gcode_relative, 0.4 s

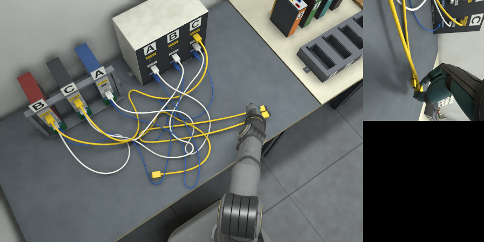R 335 -304 47, -16 -62 -77, 97 -25 -1, 8, tips 13 24 104, 14 51 105, 5 38 53. Base. Camera 92 179 1127, 32 -21 -92, -55 -84 0

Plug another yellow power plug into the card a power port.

G91 G1 X12.8 Y20.7 Z79.1 A0.3 B-0.4 C13.3 S0.0
